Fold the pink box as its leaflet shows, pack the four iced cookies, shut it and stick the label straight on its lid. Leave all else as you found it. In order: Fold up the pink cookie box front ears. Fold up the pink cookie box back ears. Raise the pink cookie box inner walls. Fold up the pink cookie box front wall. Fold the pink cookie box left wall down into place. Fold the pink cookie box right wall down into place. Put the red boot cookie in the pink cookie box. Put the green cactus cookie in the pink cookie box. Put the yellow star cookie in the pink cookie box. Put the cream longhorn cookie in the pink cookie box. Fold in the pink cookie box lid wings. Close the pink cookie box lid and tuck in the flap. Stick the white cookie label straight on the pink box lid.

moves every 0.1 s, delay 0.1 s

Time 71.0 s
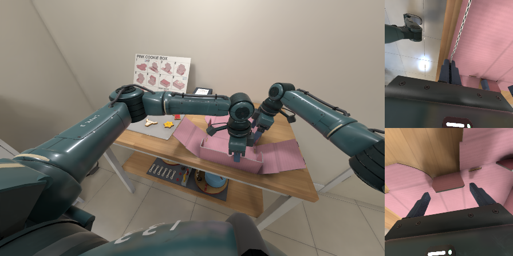C540 R569603361484599506468500405096e594551284 L542598324517598494532500595002e458544330 E519540

R509509482
R498501486
R496497491499500500500
R496491492
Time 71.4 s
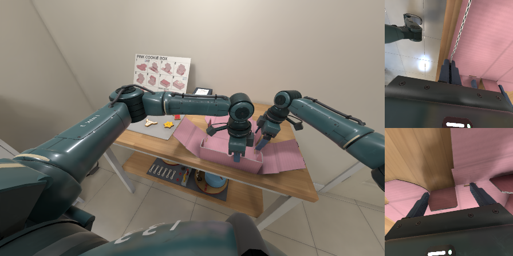C540 R574606355487599506467501406097e602553279 L542598324517598494532500595002e458544330 E519540

R496485490497500501500
R494480486496500501500 L500508503501499500500
R492481481
R491484477496499502500
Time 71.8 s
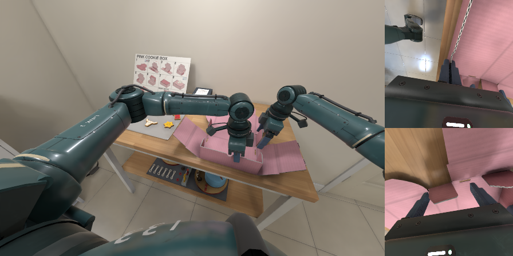C540 R573599351487599505467500406098e606550277 L542598324517598493534501594002e458544330 E519540

R490489473495499502500
R489494471494500502500
R488500470494500502500
R490507474
